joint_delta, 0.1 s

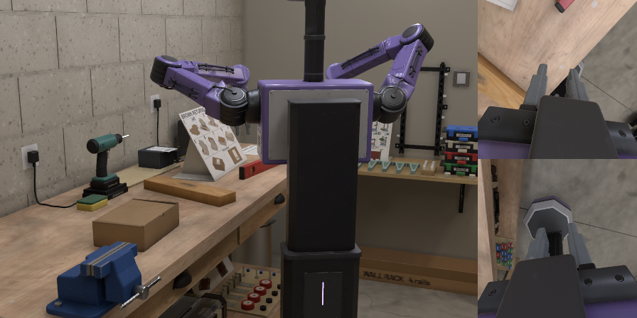R joints 145 33 38 113 -30 -75 71, 452 -167 1091, 0 0 -100, 0 -100 0, 30. L joints 125 53 61 115 -45 -91 84, 460 187 1090, 5 -8 -100, 2 -100 8, 30. Torso joints 823. Base. Camera -1812 363 1487, 97 -7 -22, -7 -100 0

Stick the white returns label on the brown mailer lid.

R501499500500500500501500 L459685528524436629318500 B500500500
